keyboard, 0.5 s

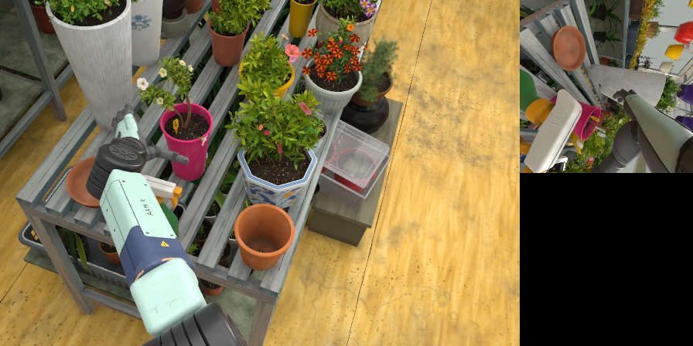R -133 803 645, 62 54 58, -75 18 64, 96, tips 15 -36 106, 21 130 107, 4 131 108, -13 131 104, -30 123 86. Camera 1053, 7 81 58, 100 -8 0

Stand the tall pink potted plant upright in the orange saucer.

> a17 f54 w64 i11 e9 l4
